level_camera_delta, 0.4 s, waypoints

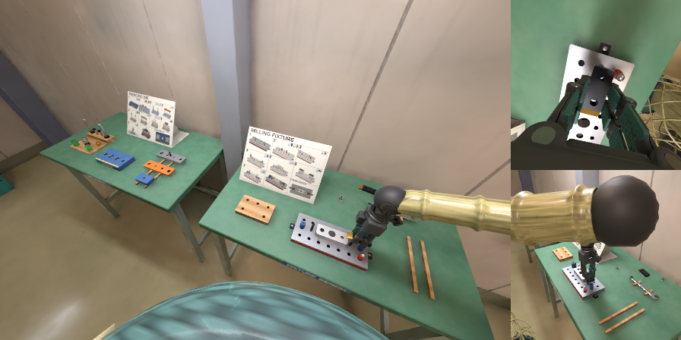R 398 685 334, 0 100 -1, -41 -1 -91, 30. Base. Camera 1644, 0 70 71, 100 0 0

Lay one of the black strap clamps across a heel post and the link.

R500510501500500500490 B500500500
